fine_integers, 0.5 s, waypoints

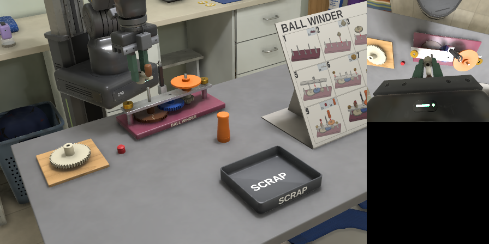R 442 -221 143, 0 0 -100, 11 99 0, 21. Camera 1176 -895 543, -58 65 -48, 77 63 -7
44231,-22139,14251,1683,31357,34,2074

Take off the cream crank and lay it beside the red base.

39738,-27550,11336,-12350,29124,-197,25
